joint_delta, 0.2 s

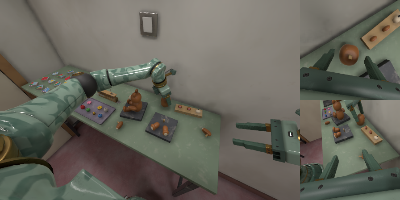R joints 34 36 -9 118 -124 104 -70, 465 -158 157, 15 81 -57, 98 -18 1, 64. L joints 82 34 -75 84 -132 87 -22, 617 150 63, 24 -24 -94, -70 -71 0, 80. Torso joints 258. Base. Head 26 45. Camera 174 35 495, 64 31 -71, 44 -90 0

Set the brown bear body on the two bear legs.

R500501501500501500499500 L486490499483495481501500 B500500500 E500500
